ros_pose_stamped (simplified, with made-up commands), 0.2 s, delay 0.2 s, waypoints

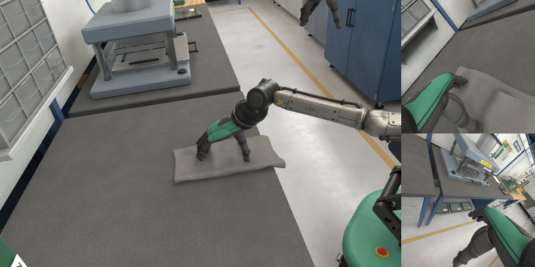R 427 47 380, 0 0 -100, 100 0 0, 96, tips 15 -12 123, 21 106 124, 4 106 125, -13 107 122, -28 104 102. L 439 568 193, 2 1 -100, -95 -31 -2, 96, tips 15 9 123, 21 -106 124, 4 -107 125, -13 -107 122, -28 -104 102. Camera 14 1053 706, 60 -57 -56, -75 -65 -14
right_pose: {position: {x: 0.4274, y: 0.0473, z: 0.3797}, orientation: {x: -0.707, y: -0.707, z: 0.000, w: 0.000}}
right_gripper: {position: 0.0960}
right_thumb: {thumb_x: 0.0149, thumb_y: -0.0120, thumb_z: 0.1231}
right_index: {index_x: 0.0211, index_y: 0.1056, index_z: 0.1242}
right_middle: {middle_x: 0.0039, middle_y: 0.1063, middle_z: 0.1253}
right_ring: {ring_x: -0.0126, ring_y: 0.1067, ring_z: 0.1216}
right_little: {little_x: -0.0282, little_y: 0.1043, little_z: 0.1022}
left_pose: {position: {x: 0.4389, y: 0.5680, z: 0.1927}, orientation: {x: -0.811, y: 0.585, z: -0.006, w: 0.011}}
left_gripper: {position: 0.0960}
left_thumb: {thumb_x: 0.0153, thumb_y: 0.0088, thumb_z: 0.1227}
left_index: {index_x: 0.0212, index_y: -0.1059, index_z: 0.1242}
left_middle: {middle_x: 0.0043, middle_y: -0.1066, middle_z: 0.1255}
left_ring: {ring_x: -0.0125, ring_y: -0.1068, ring_z: 0.1218}
left_little: {little_x: -0.0283, little_y: -0.1042, little_z: 0.1023}

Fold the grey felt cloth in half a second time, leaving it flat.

right_pose: {position: {x: 0.4281, y: 0.0479, z: 0.3793}, orientation: {x: -0.707, y: -0.707, z: 0.000, w: 0.000}}
left_pose: {position: {x: 0.4377, y: 0.5679, z: 0.1871}, orientation: {x: -0.811, y: 0.585, z: -0.003, w: 0.005}}
left_thumb: {thumb_x: 0.0158, thumb_y: 0.0078, thumb_z: 0.1234}
left_index: {index_x: 0.0212, index_y: -0.1058, index_z: 0.1242}
left_middle: {middle_x: 0.0033, middle_y: -0.1035, middle_z: 0.1260}
left_ring: {ring_x: -0.0124, ring_y: -0.1064, ring_z: 0.1216}
left_little: {little_x: -0.0283, little_y: -0.1044, little_z: 0.1024}
